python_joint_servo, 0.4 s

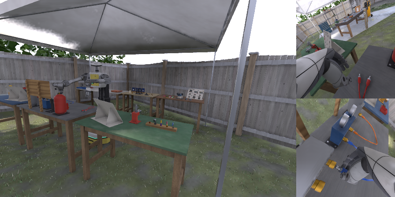R joints 60 33 -51 69 -125 101 -46, 679 -140 134, 5 41 -91, -6 -91 -41, 13, tips 16 37 134, 25 65 135, 7 66 135, -11 47 60. L joints 62 64 -64 124 -133 104 -49, 539 270 222, 17 -10 -98, -50 -86 0, 28, tips 15 -29 134, 25 -73 135, 7 -73 135, -11 -43 71. Torso joints 835. Base. Camera 1855 1883 586, -90 -40 -19, -41 91 4
right.servo_j([1.049, 0.582, -0.893, 1.208, -2.183, 1.755, -0.808])
right.gripper.move(0.013)
right.move_thumb(0.016, 0.037, 0.134)
right.move_index(0.025, 0.065, 0.135)
right.move_middle(0.007, 0.066, 0.135)
right.move_ring(-0.011, 0.047, 0.060)
left.servo_j([1.085, 1.123, -1.124, 2.157, -2.324, 1.813, -0.850])
left.gripper.move(0.028)
left.move_thumb(0.015, -0.029, 0.134)
left.move_index(0.025, -0.073, 0.135)
left.move_middle(0.007, -0.073, 0.135)
left.move_ring(-0.011, -0.043, 0.071)
torso.move(0.835)
base.move(0.000, 0.000, 0.000)

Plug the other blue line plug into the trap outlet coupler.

right.servo_j([1.065, 0.567, -0.894, 1.153, -2.186, 1.742, -0.833])
right.gripper.move(0.000)
right.move_thumb(0.016, 0.054, 0.128)
right.move_index(0.024, 0.055, 0.131)
right.move_middle(0.006, 0.058, 0.131)
left.move_thumb(0.015, -0.028, 0.134)
left.move_index(0.026, -0.074, 0.136)
